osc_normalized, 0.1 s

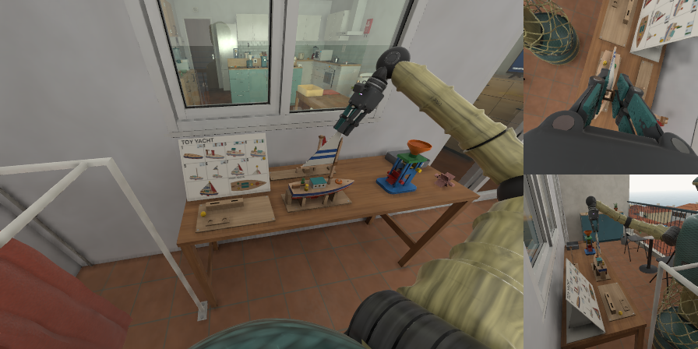R 562 -591 363, 12 46 -88, 97 -26 -1, 16. Camera 129 -42 620, 72 -35 -60, -43 -90 0

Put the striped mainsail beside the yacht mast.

[0.000, -0.006, -0.026, 0.000, 0.000, 0.000, 1.00]
